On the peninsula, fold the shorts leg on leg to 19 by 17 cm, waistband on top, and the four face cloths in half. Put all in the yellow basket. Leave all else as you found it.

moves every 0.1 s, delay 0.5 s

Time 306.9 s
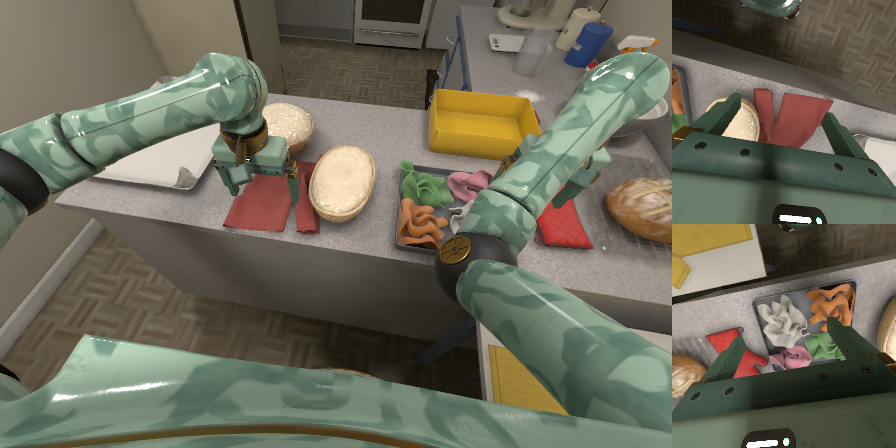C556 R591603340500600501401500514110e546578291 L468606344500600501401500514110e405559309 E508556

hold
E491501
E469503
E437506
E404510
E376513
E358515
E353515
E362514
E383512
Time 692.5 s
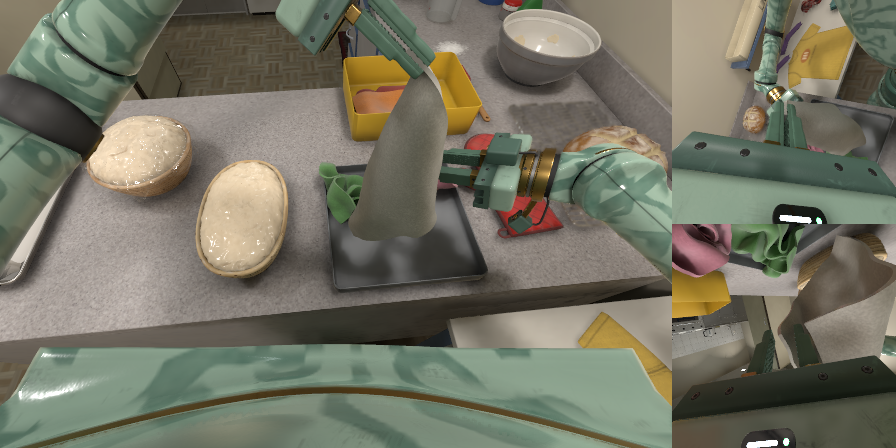C560 R540587333419537546451500413027e627579250 L524538319577552462439576480003e428550312 E500560

R500499500500500500482
R501499501
R501500501500500500495
R500500501
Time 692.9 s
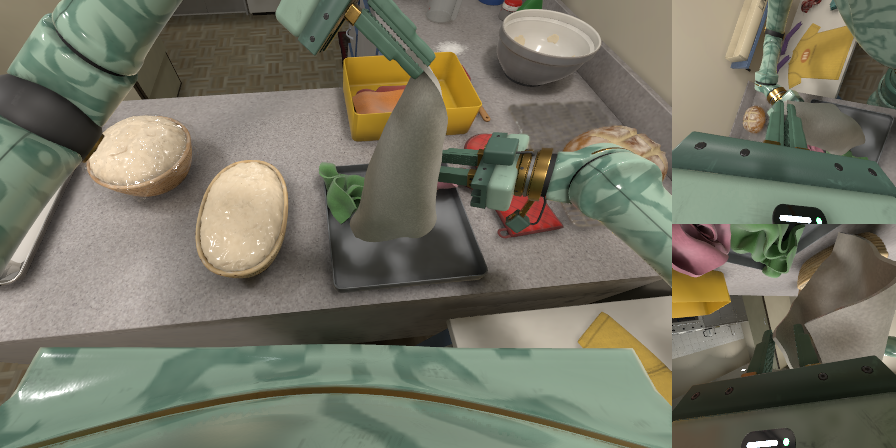C560 R539587333419537546451500413027e627579251 L524538319577552462439576480003e428550312 E500560

hold
R500499500
hold
hold
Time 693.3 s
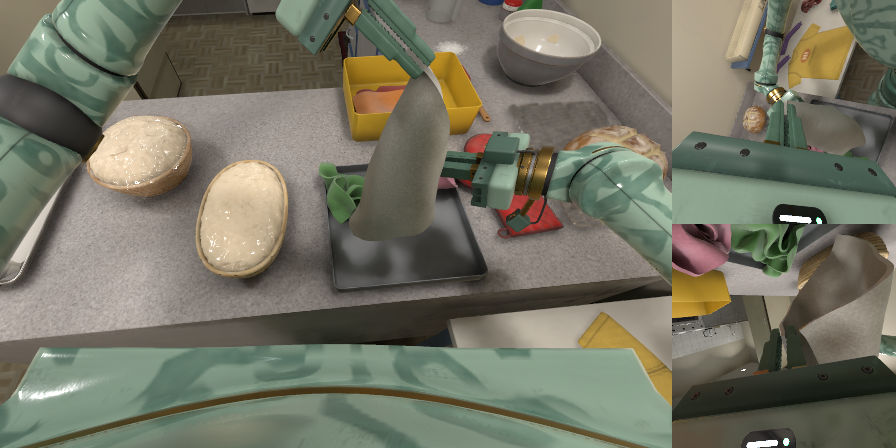C560 R540587333419537546451500413003e627579251 L524538319577552462439576480003e428550312 E500560

hold
hold
hold
hold
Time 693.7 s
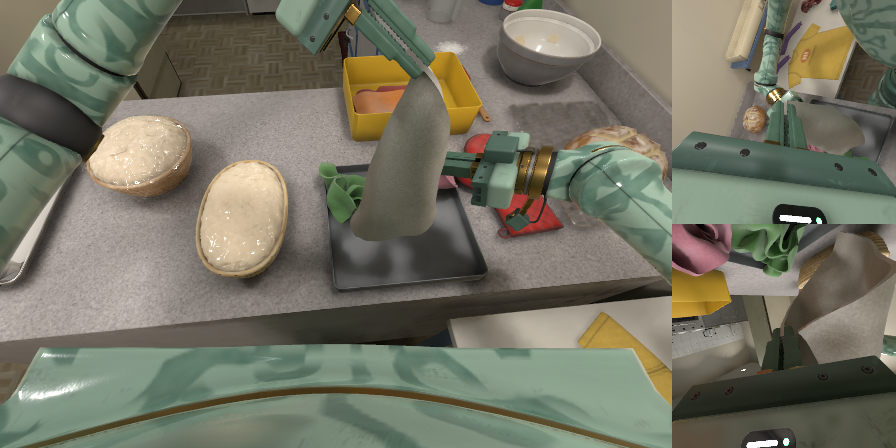C560 R540587334419537546451500413003e627579251 L524538319577552462439576480003e428550312 E500560

hold
hold
hold
hold
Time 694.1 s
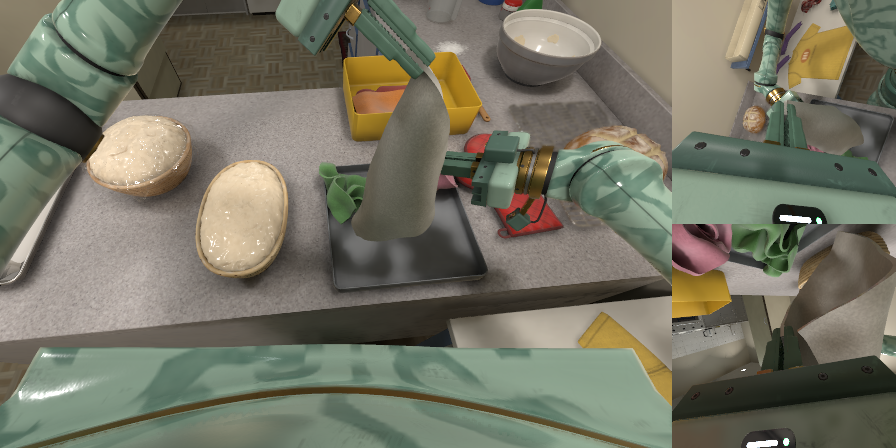C560 R540587334419537546451500413003e627579251 L524538319577552462439576480003e428550312 E500560

hold
hold
hold
hold
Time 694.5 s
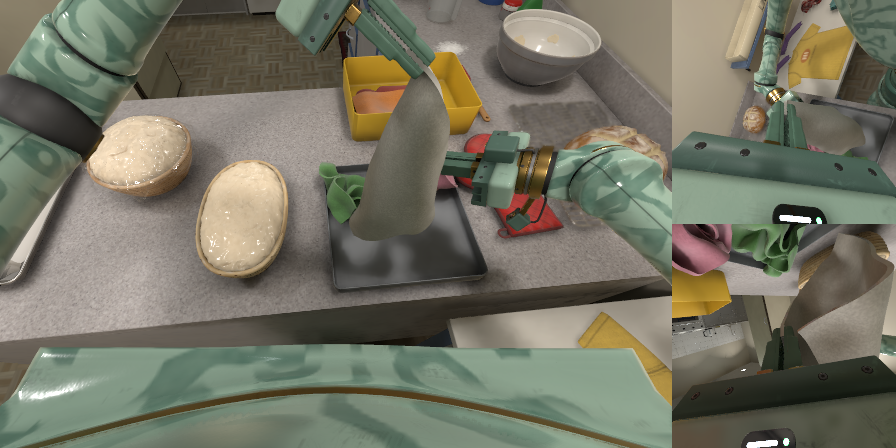C560 R540587334419537546451500413003e627579251 L524538319577552462439576480003e428550312 E500560

hold
hold
hold
hold
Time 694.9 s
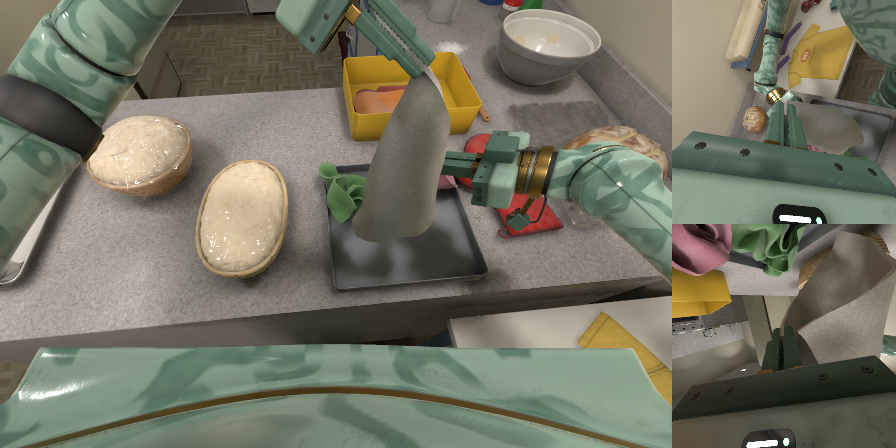C560 R540587334419537546451500413003e627579251 L524538319577552462439576480003e428550312 E500560

hold
hold
hold
R499497500501499497500 L495500501505504501500
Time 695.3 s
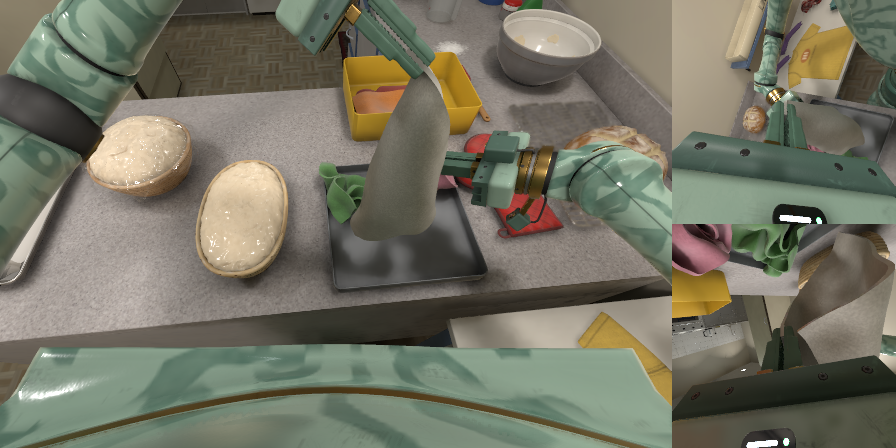C560 R540587334419537546451500413003e627579251 L524538319577552462439576480003e428550312 E500560

R499495500501499493500 L491501502510508503500
R498493501501498492500 L488500502512509505500
R498493501502498492500 L487500502512509505500
R498492501502498492500 L485500503512510505500
R498491501502498491500 L485501504512510505500
R497490501502498491500 L484500504512510505500
R497490501502498492500 L484500504512509505500
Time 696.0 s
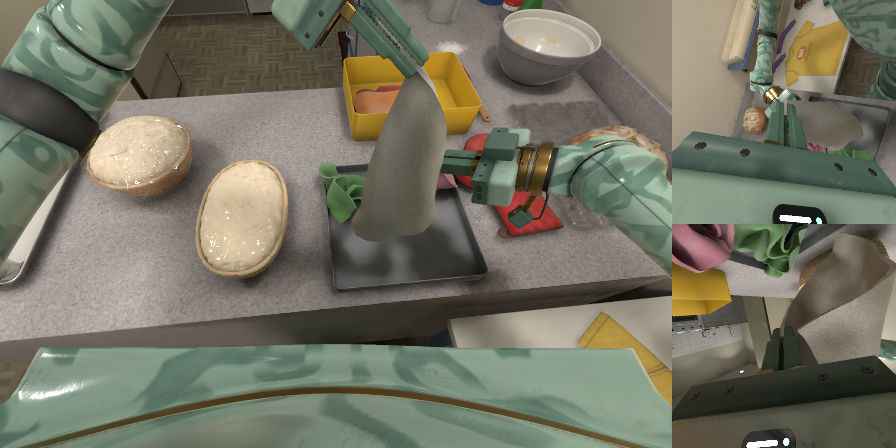C560 R539586334421540545452503413003e627578253 L522539320574556462436576488003e428548313 E500560

R497490501502498492500 L484501504512509505500
R498490501501498492500 L484501504513510505500
R498489501501499492500 L484500504512510505500e498490500
R497489501502499492500 L484500503512509505500e498492500
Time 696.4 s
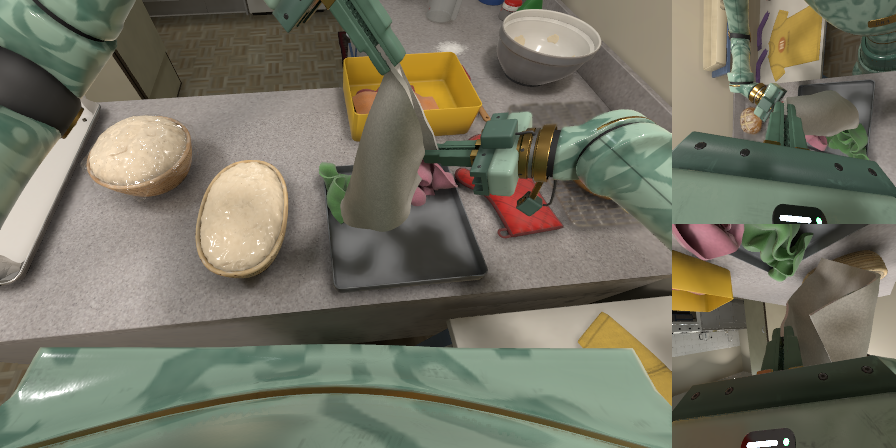C560 R539582335425548544455511411003e627575259 L516539321564567463431572510003e427541313 E500560

R497489500502498492500 L485501503512509505500
R497488500502498492500 L485501503512510505500
R497487499501498492500 L486501503512510505500
R497487500501498491500 L486501503512509505500
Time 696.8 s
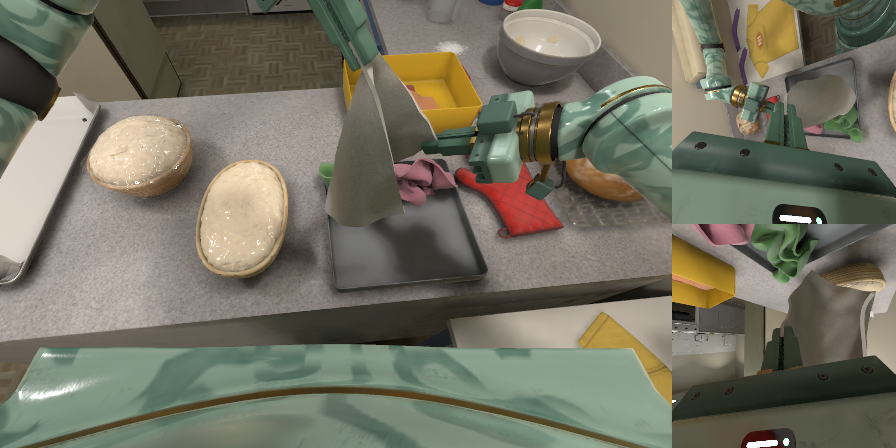C560 R538579335430556544459518411003e627572265 L510539323554578468429563532003e425536313 E500560

R497487500502498491500 L485501503512509505500
R496487500502499492500 L485501503512510505500
R496486499502499492500 L485500503512510505500
R496486499502498492500 L485500503512509505500
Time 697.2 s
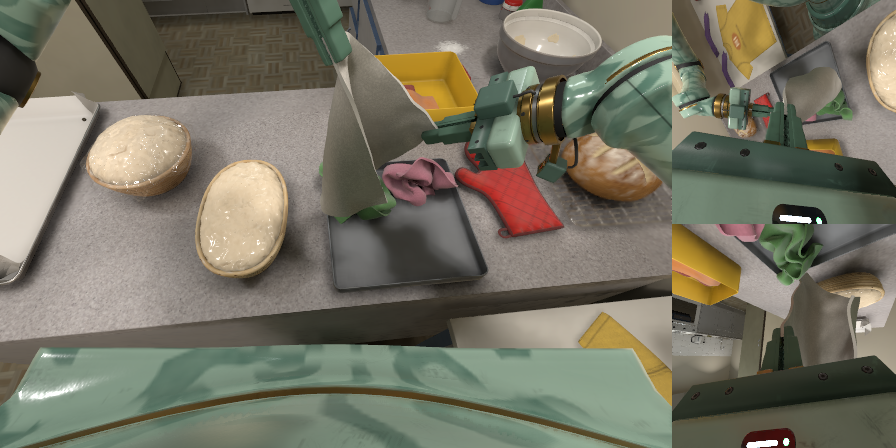C560 R537574335436563544463525410003e626568272 L503540324544586475431550552003e424532313 E500560

R496485499501498491500 L485501504512509505500e490491496
R496486500501498491500 L486501503512510505500e490493496
R495486500502498492500 L485500503512510505500e488492495
R495486499502498492500 L485500503512509505500e488494495
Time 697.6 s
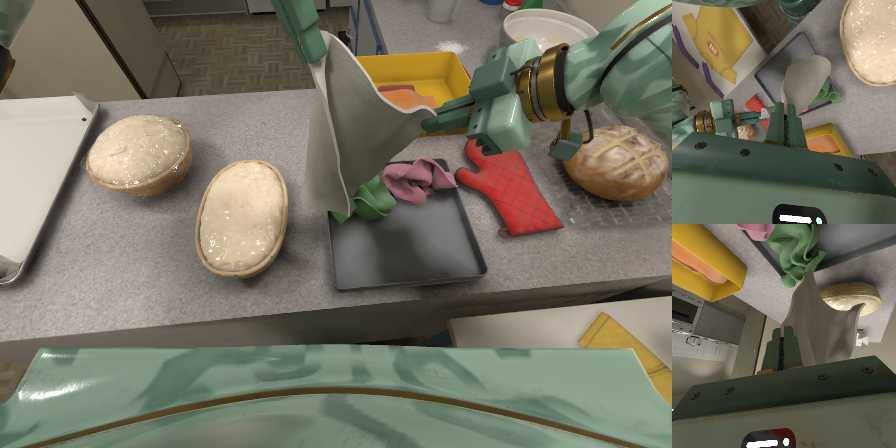C560 R535568336443569544469532410003e623563280 L497540326535593486436535569003e421529312 E500560

R494485499502498492500 L485500503512509505500e486495494
R493485499502498491500 L485500504512510505500e486496494
R491486499501499491500 L483501504513510505500e484498493
R491485500501499491500 L483501503513510505500e484501493
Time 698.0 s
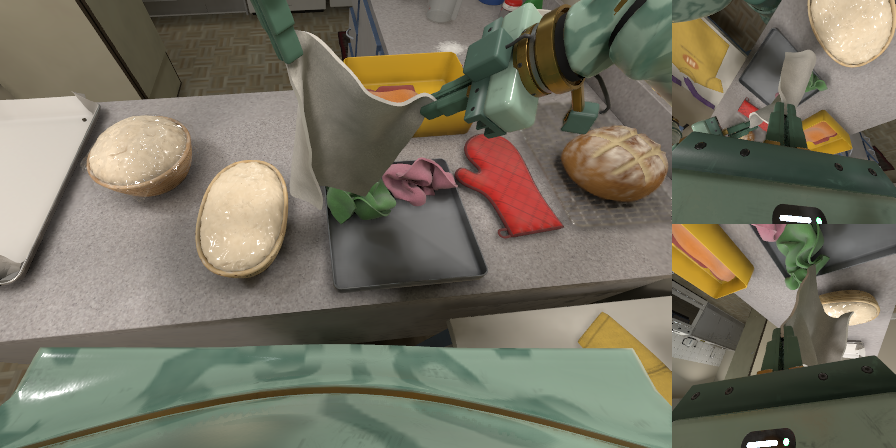C560 R534563336451575544476537410003e620556288 L491541328527596498445517582003e417527311 E500560

R490484500502498492500 L483500503512510505500
R490485499502498492500 L483501503512510505500
R490486499502498492500 L484502504512509505500e483505492
R489485499502498491500 L484501504512510505500e485504492
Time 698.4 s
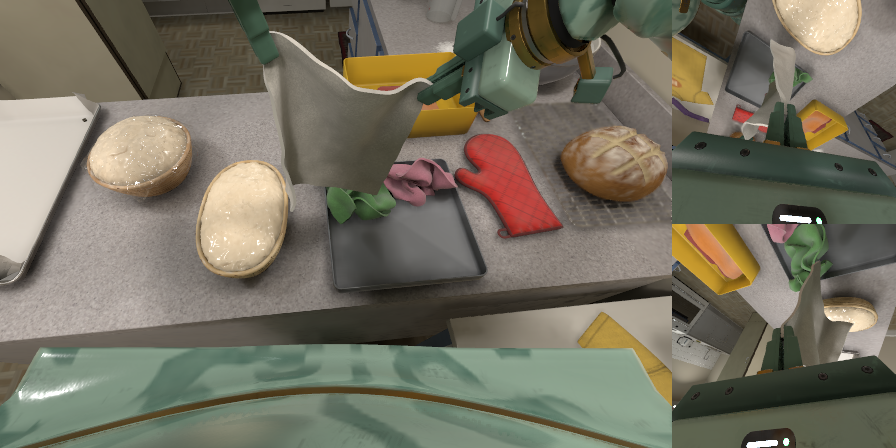C560 R531557335459579546483542411003e615549295 L484541329521597512457498590003e412524308 E500560

R489486499502498491500 L485500503512510505500
R491487499502498491500 L486500503512509505500
R493488499502498492500 L488501503513510505500
R494489500502499492500 L490500503512509504500
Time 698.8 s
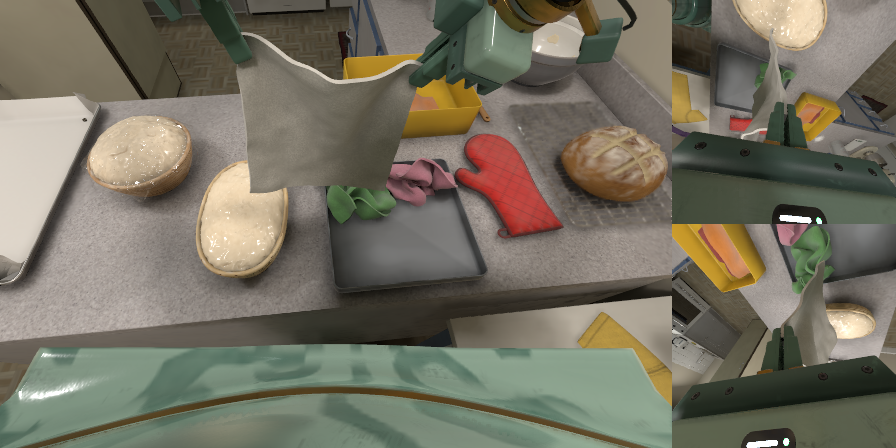C560 R527551335468583547490546412003e609539302 L477542331517595527471479593003e406526306 E500560

R496493500 L494500501507506503500
R499497500500500498500
hold
R501500499
